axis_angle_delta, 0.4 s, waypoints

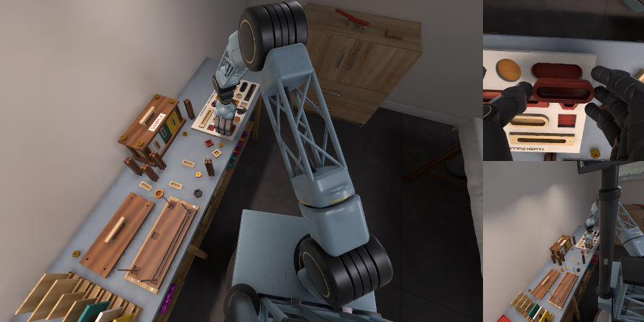R 695 386 853, -1 0 -100, -98 22 1, 85, tips 0 -55 176, 30 46 178, 0 53 179, -30 45 178. Base. Camera 6 213 1723, 48 7 -87, 14 -99 0

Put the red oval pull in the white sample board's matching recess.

position: 1.3 -1.2 -2.0; rotation: -0.15 -0.98 -0.15 0.4; gripper: 7.0; thumb: 0.0 0.4 0.0; index: 0.0 0.0 0.0; middle: 0.0 -0.8 0.0; ring: 0.0 0.0 0.0
base: 0.0 0.0 0.0
